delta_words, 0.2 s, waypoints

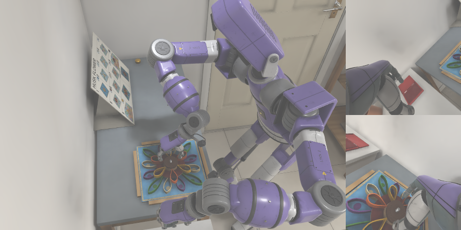R -16 1027 713, -1 100 1, -99 -1 -16, 41, tips 15 8 124, 15 85 126, 7 44 74, -10 40 65. L -3 885 387, -1 100 -1, 100 1 -8, 41, tips 15 -8 124, 15 -85 125, 6 -43 74, -10 -41 66. Base. Camera 1106, 0 74 68, 100 1 0

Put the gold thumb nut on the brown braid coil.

R left 4 up 19 away 13 cw 3 close 10t500505500i500494500m500500500r500500500 L right 0 close 1t500500500i500500500m500500500r500500500
